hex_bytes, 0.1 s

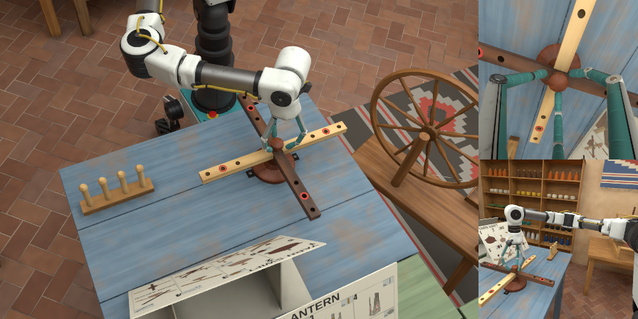R 161 1073 786, 0 100 0, 24 0 -97, 46, tips 0 -30 200, 26 15 200, -25 15 200. Base. Camera 1187, 4 83 56, 100 -5 0

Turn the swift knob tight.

800800800800800800BD4800800800800800800800800800800800800
